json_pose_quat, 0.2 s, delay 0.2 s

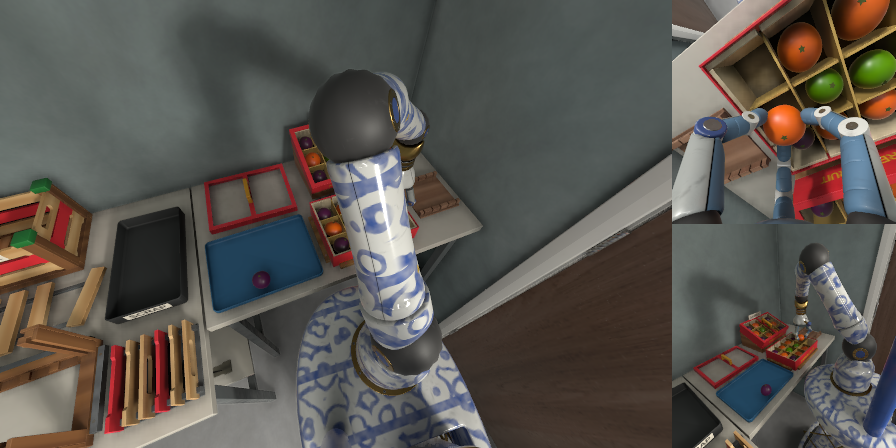R 426 -154 76, -1 0 -100, 81 58 -1, 43, tips 0 -29 146, 26 15 146, -26 15 146. Base. Head -16 56. Camera 9 131 672, 54 -15 -83, -27 -96 0
{"arm": {"position": [0.426, -0.154, 0.076], "rotation": [0.006, -0.457, -0.890, 0.001], "gripper": 0.043, "thumb": [0.000, -0.029, 0.146], "index": [0.026, 0.015, 0.146], "middle": [-0.026, 0.015, 0.146]}, "base": [0.000, 0.000, 0.000], "head": [-0.278, 0.978]}

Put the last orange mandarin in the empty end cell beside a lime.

{"arm": {"position": [0.426, -0.156, 0.058], "rotation": [0.002, -0.457, -0.889, 0.002], "gripper": 0.028, "thumb": [0.000, -0.022, 0.143], "index": [0.016, 0.009, 0.142], "middle": [-0.016, 0.010, 0.142]}}
